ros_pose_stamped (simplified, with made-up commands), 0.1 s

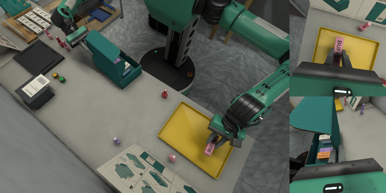R 592 -99 134, -2 85 -53, 100 3 0, 6. L 564 594 108, 38 6 -92, 16 -99 0, 24. Base. Camera 832 481 752, -33 -31 -89, -67 74 -1
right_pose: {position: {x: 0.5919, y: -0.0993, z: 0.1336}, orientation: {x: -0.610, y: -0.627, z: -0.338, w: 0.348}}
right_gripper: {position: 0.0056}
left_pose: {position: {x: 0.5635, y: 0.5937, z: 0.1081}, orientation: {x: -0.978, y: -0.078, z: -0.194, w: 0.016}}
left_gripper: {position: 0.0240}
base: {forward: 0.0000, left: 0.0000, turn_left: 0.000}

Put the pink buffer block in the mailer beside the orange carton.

right_pose: {position: {x: 0.5919, y: -0.0992, z: 0.1328}, orientation: {x: -0.611, y: -0.626, z: -0.337, w: 0.348}}
right_gripper: {position: 0.0000}
left_pose: {position: {x: 0.5508, y: 0.5274, z: 0.1099}, orientation: {x: -0.979, y: -0.064, z: -0.193, w: 0.013}}
left_gripper: {position: 0.0181}
